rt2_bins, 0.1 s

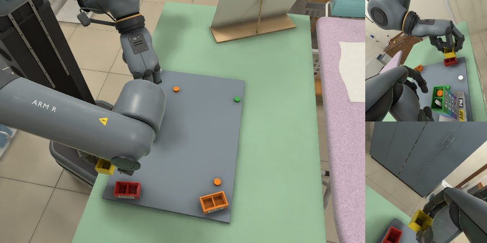R 509 -265 124, 1 1 -100, -94 -34 -1, 27, tips 17 25 123, 26 69 125, 6 69 125, -14 43 56. L 473 -77 153, 0 0 -100, -84 55 0, 15, tips 17 -24 107, 26 -68 109, 6 -44 74, -13 -40 66. Base. Camera 800 -404 674, -30 46 -83, 86 52 -2

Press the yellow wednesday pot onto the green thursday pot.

0 130 120 120 128 128 129 221 128 128 128 128 128 128 128 128 128 128 128 128 128 128 128 128 128 128 216 128 128 128 128 128 128 128 128 128 128 128 128 128 128 128
